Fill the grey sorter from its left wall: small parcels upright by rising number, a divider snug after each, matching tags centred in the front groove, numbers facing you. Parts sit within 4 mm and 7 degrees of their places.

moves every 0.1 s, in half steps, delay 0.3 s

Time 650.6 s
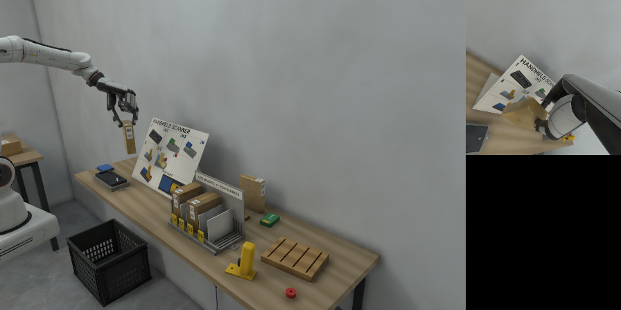C521 R388585587515593466595496530016t520541676i521593677m509564589r486561579l469560572e313509498

R569494411496540499500t502514497i502487497
R573496410496540499500
R575496410496538499500
R573496412496538499500
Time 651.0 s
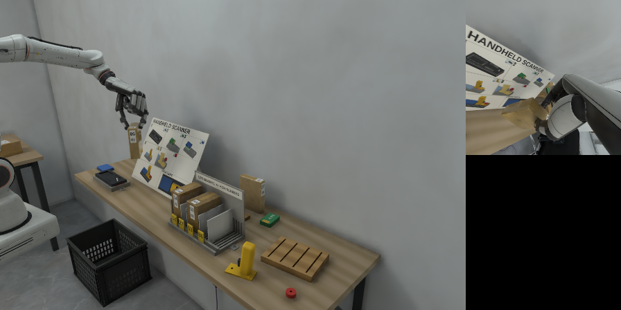C521 R402584567504592462600496502016t520541676i521593677m509564589r486561579l469560572e316510498

R575498412496540499500
R577500413496538499500
R576502415494538498500
R579504413496538499500
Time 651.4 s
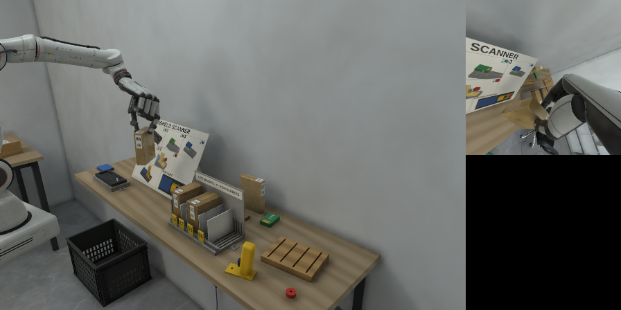C521 R415583551493592462597497477016t521542676i522593678m509564589r486561579l469560572e320510500

R580506416497538497500
R580506417497538497500
R581508418496536499500
R583510420496524499500
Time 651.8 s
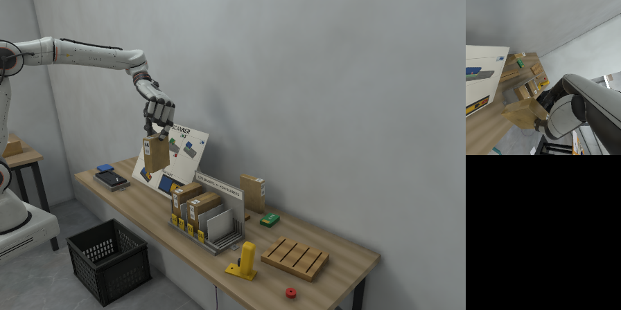C521 R434584531481592465584497447016t521542676i522594678m509564589r486561579l469560572e335515504

R582512422498512499500
R580512424
R582514424499502498500
R583514429
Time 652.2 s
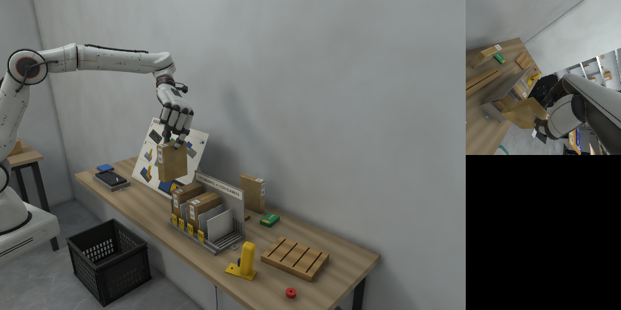C521 R449586516474591469571497430016t521542676i522594678m509564589r486561579l469560572e348521506

R582516433
R576516439499500496500
R568514447
R549510461
